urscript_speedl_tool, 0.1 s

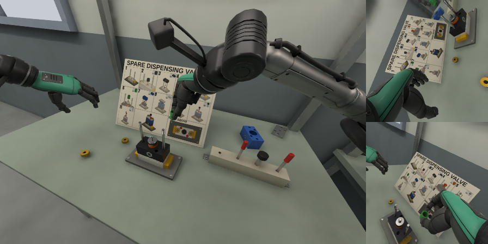R -11 180 295, -32 95 6, -13 -11 99, 7, tips 15 31 124, 16 61 125, 7 45 62, -10 43 56, -22 42 51. L -348 240 388, -11 92 38, -88 8 -46, 70, tips 15 -5 125, 21 -89 126, 4 -89 125, -12 -90 122, -28 -91 109. Base. Head -16 22. Camera 377, 4 59 81, 100 -7 0

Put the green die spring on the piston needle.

speedl(in_tool([0.168, -0.024, 0.097, 0.02, 0.04, -0.13]), a=5) # right
rq_move(255) # right
set_thumb([0.000, 0.000, 0.000]) # right
set_index([0.000, 0.000, 0.000]) # right
set_middle([0.000, 0.000, 0.000]) # right
set_ring([0.000, 0.000, 0.000]) # right
set_little([0.000, 0.000, 0.000]) # right
speedl(in_tool([0.000, 0.000, 0.000, 0.00, 0.00, 0.00]), a=5) # left
rq_move(70) # left
set_thumb([0.000, 0.000, 0.000]) # left
set_index([0.000, 0.000, 0.000]) # left
set_middle([0.000, 0.000, 0.000]) # left
set_ring([0.000, 0.000, 0.000]) # left
set_little([0.000, 0.000, 0.000]) # left
set_base([0.000, 0.000, 0.00])
set_head([0.00, 0.00])
